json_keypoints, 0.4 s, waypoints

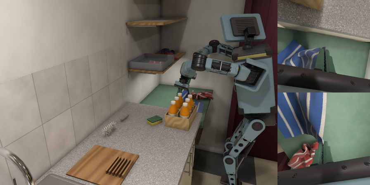R 501 -153 979, 20 -7 -98, 98 3 20, 2. L 504 196 981, 20 34 -92, 98 -6 19, 2. Base. Camera 99 1811 1659, 39 -85 -36, -91 -41 -2
{"right": {"points": [477.4, -145.6, 1096.0, 490.7, -153.6, 976.5, 512.2, -153.1, 980.8]}, "left": {"points": [479.5, 155.8, 1091.0, 514.5, 195.7, 982.8, 493.0, 197.0, 978.6]}, "base": [0.0, 0.0, 0.000]}

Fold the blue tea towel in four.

{"right": {"points": [517.2, -145.3, 1045.9, 539.1, -153.0, 927.5, 562.5, -152.1, 934.3]}, "left": {"points": [520.1, 157.7, 1041.5, 563.6, 197.0, 936.3, 544.2, 198.7, 930.8]}, "base": [0.1, 0.0, 0.000]}
